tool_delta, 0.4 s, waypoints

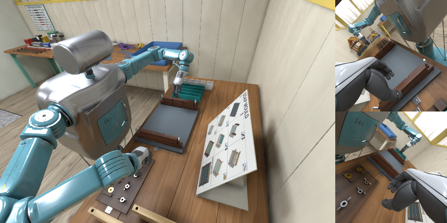R -129 529 324, 3 100 6, 36 -6 93, 30, tips 15 24 124, 21 70 125, 4 70 125. L 32 530 848, -1 100 5, 42 -4 90, 45, tips 15 -17 125, 21 -76 125, 4 -77 125. Base. Camera 660, -4 63 78, 100 7 0

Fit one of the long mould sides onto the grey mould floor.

R477390494505500501501t500500500i500500500m500500500 L500500500500500500499t500500500i500500500m500500500 B500500500
